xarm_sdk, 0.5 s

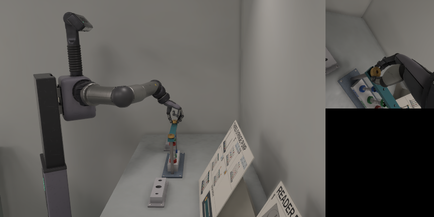R 472 -250 189, -2 0 -100, 95 -31 -2, 21, tips 11 23 104, 20 56 106, 5 56 105, -8 34 48. Base. Camera -210 -1712 604, 38 90 -21, 92 -40 -4
arm.set_servo_cartesian([471.6, -250.2, 188.8, -178.8, 0.3, 71.7])
arm.set_gripper_position(218)
arm.move_thumb(11.2, 22.6, 104.5)
arm.move_index(20.5, 56.2, 105.6)
arm.move_middle(5.1, 55.5, 105.1)
arm.move_ring(-8.1, 34.0, 48.4)
base.move(0.0, 0.0, 0.0)

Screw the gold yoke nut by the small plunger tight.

arm.set_servo_cartesian([472.9, -248.5, 188.9, -180.0, 0.1, 26.4])
arm.set_gripper_position(263)
arm.move_thumb(10.9, 19.7, 104.5)
arm.move_index(20.5, 59.2, 105.4)
arm.move_middle(5.2, 58.5, 105.2)
arm.move_ring(-8.1, 33.7, 48.9)
base.move(-0.1, 0.1, 0.0)
